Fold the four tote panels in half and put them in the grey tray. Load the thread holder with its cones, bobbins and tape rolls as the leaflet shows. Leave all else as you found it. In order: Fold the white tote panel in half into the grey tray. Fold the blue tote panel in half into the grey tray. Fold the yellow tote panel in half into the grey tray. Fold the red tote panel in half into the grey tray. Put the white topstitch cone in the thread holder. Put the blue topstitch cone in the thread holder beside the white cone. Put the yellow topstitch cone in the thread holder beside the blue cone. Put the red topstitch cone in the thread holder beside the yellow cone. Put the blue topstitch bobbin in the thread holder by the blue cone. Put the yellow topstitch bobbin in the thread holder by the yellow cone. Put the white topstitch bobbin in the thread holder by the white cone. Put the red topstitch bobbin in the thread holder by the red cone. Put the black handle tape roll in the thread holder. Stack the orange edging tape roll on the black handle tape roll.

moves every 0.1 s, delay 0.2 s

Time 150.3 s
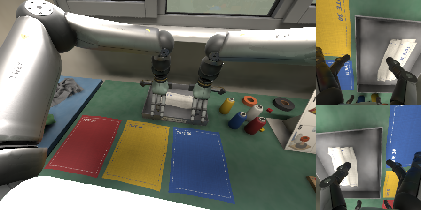C548 R548612352501600506484506401087t500447645i523602629m500552647r477600631e595518298 L502611359500600504517496599090t500554645i523397629m500447646r477399630e438520328

hold
hold
hold
hold
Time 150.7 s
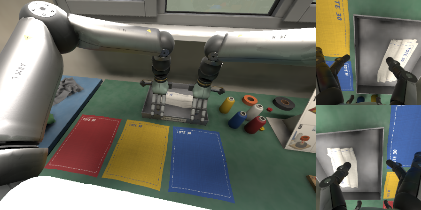C548 R547614351501600504484504401087t500447645i523602629m500552647r477600631e594518294 L501613358500600502516498599090t500554645i523397629m500447646r477399630e437520324

hold
hold
hold
R502499492t500501500m500499500r500502498 L502499492t500498500m500501500e503495498
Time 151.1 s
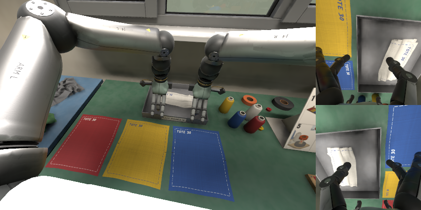C548 R547613352501600505484505401087t500447645i523602629m500552647r477600631e594518295 L502612359500600503517497599090t500554645i523397629m500447646r477399630e438520326

R506498483500500500500t500505500m500496500 L505498484t500494500m500505500e505490496
R510498475499500500500t500508500m500492500 L509498476500500500500t500491500m500508500e505493497
R512500469t500511500m500490500 L512500470t500489500m500511500
R513501465499500501500t500509500m500488500 L514501466499500500500m500511500
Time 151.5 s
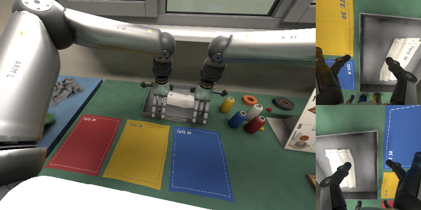C548 R550613345501600504484504401081t500450645i523602629m500549647r477600632e599518292 L504612353500600502517498599082t500550645i523397629m500451646r477399630e439517324

R514501462498500501500t500507500m500488500 L514501464t500494500m500512500
R515501461t500505500m500488500 L514502462499500500500t500495500m500512500
R514501462498501500500t500505500m500488500 L513502462t500495500m500512500
R513501462t500508500m500489500e519500481 L512503463498500499500t500493500m500512500
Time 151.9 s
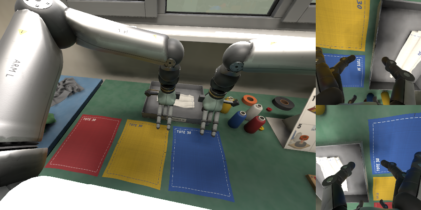C548 R556614330500600503484503401059t500458645i523602629m500535647r477600632e611518283 L510613337500600502517498599061t500542645i523397629m500464646r477399630e441517324

R513502463498500500500t500510500m500495500 L511504464t500490500m500505500
R512505464t500512500m500496500 L511506464t500489500m500505500
R512510464t500502499m500495499 L510509464t500498500m500503500r500499499e517503500
R511514465499500500500t500509498i500496503m500483495r500501499 L510514464t500492498i500503503m500516496r500501501
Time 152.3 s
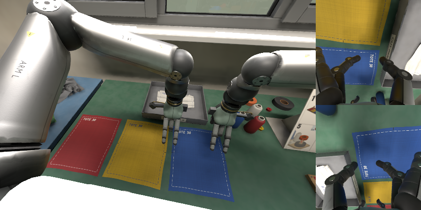C548 R562615314500600501483501401041t500467645i523602629m500526647r477600632e620520274 L515616322500600500516500599043t500534645i523397629m500473646r477399630e446519325

R511518465t500502500i500500499m500499500r500503497 L509518465t500498500i500500501m500501500r500499499
R509520469t500504500i500501499 L507519469t500495500
R508520472t500502501r500503498 L506518472499501500500t500497500m500499501
R505516479m500504501 L504514479t500497500i500499499m500496501r500498498
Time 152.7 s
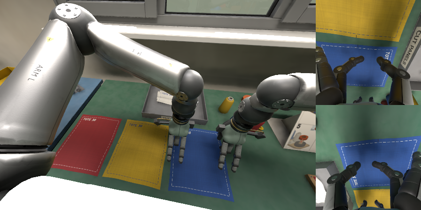C548 R567623299500600500483500401030t500472644i523601630m500520646r477599633e628526267 L519623307500600500516500599032t500529645i523398630m500479646r477399631e454523326

R503511485r500504496 L502511484
R501505492r500502498 L500506491r500497497
Li500498498
hold
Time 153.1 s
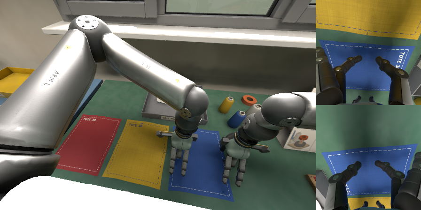C548 R569629292500600500483500401032t500474645i523603629m500524646r477602630e631530264 L521629300500600500517500598033t500527645i523399631m500476647r477400631e459527326

hold
hold
R500502499 L499502499
R500505499e498500502 L498504499500499500500
R499508500499499500500 L498507499
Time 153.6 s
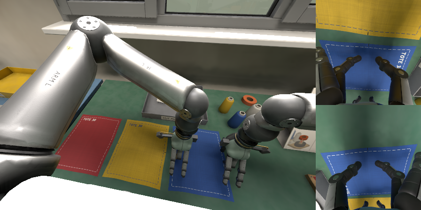C548 R569629292500600500483500401032t500474645i523603629m500524646r477602629e631530264 L521629300500600499517501598033t500526645i523399631m500475647r477400631e459527326

R499509500 L497509500500499500500
R500510499 L497511500
R500510499 L497510499501499500500
R500508499500499500500 L498508498
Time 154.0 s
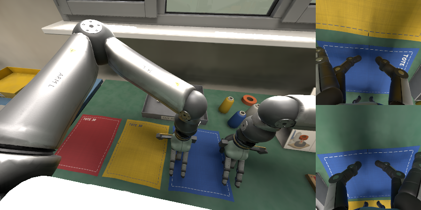C548 R569633292500600499484499401032t500474645i523603629m500524646r477602629e630531266 L520632300500600499516501599033t500526645i523399631m500475647r477400631e459530327

R500505499 L498506499
R499502499
hold
hold
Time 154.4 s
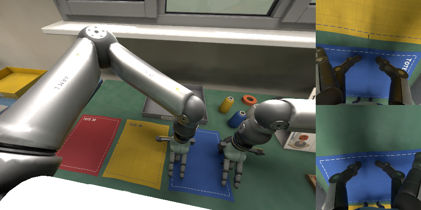C548 R570636292500600499485499401032t500474645i523603629m500524646r477602629e630533266 L520636300499600500515500599033t500526645i523399631m500475647r477400631e460531327

hold
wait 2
R499500499 L499501499
R499501499 L499502499
R499502499 L499502499
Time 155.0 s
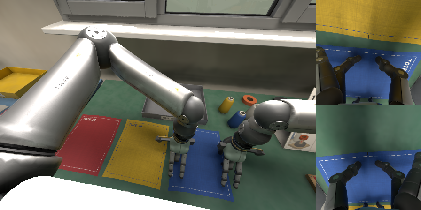C548 R570636292500600499485499401032t500474645i523603629m500524646r477602629e630533266 L520636300500600500515500599033t500526645i523399631m500475647r477400631e460532327

R499502500 L499502499
R499502500 L499502499
R499501499 L499502499
R499501499
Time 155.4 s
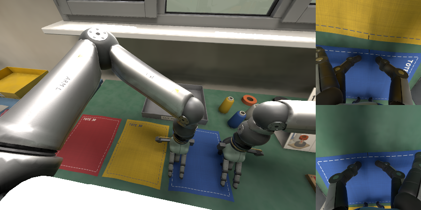C548 R570638292500600499485499401032t500474645i523603629m500524646r477602629e630534267 L520637300500600500515500599033t500526645i523399631m500475647r477400631e460532327

R499502499 L499501499
R499502499 L499502500
R499502499 L499503500
L499503500500499500500
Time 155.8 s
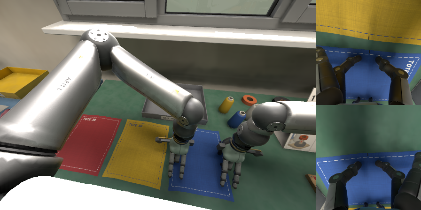C548 R570638292500600499485499401032t500474645i523603629m500524646r477602629e630535267 L520638300500600500515500599033t500526645i523399631m500476646r477400631e461533327

L499502500
Lm500500501
Rm500501500
Lt500500501
hold
Rm500500501
Rt500499501
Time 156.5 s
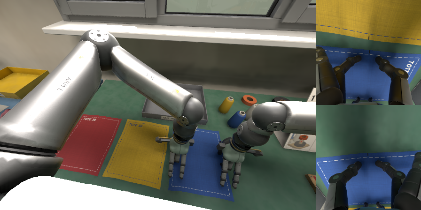C548 R570638293500600499485499401032t500474645i523603629m500524646r477602629e630535267 L520638300500600500515500599033t500526645i523399631m500475647r477400631e461533328

hold
R499501499500500500500 L499502499
R499502499501500499500 Lt500501500
Rt500499500
R499501499500500500500
Rt500499500m500501501
Rt500499500
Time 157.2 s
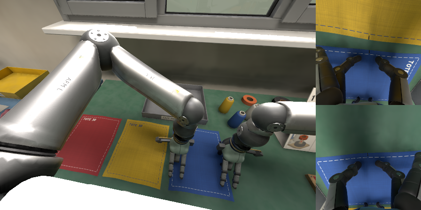C548 R570638292501600500485500401032t500474645i523603629m500524646r477602629e630534268 L520638300500600500515500599033t500526645i523399631m500476647r477400631e461533328

Lm500500501
hold
Rt500502500m500499500 Lt500499500i500498498m500502500r500498498
Rt500505500m500495500 Lt500495500m500505500
R499502500 L499501500
Rt500506500
Rt500506500m500499500 L499502500t500495500m500506500
R500501500t500506500 Lt500495500m500501500
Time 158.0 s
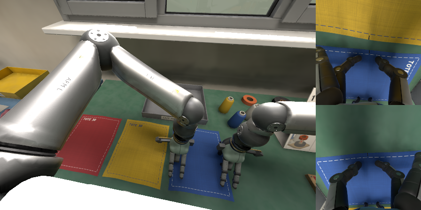C548 R570638293500600500485500401030t500476645i523603629m500523647r477602629e630534268 L520638300499600499515501599029t500523645i523399631m500477647r477400632e461533328

Rt500506500 Lt500495500
R499502499t500506500m500499500 Lt500494500i500498498
Rt500507500m500499500 Lt500494500
Rt500507499 L499502499t500494499
